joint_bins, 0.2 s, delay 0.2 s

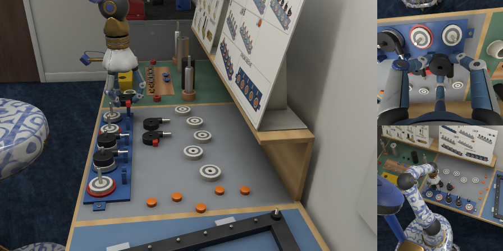R joints -69 32 -57 120 -142 -47 112, 422 144 89, 1 0 -100, 56 83 1, 40, tips 0 -27 146, 24 14 146, -25 15 146. Torso joints 503. Base. Camera 490 -719 479, 12 86 -49, 99 -13 1

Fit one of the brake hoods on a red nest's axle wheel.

128 123 125 139 127 135 122 45 128 128 128 128 128 128 128 128 128 128 128 128 128
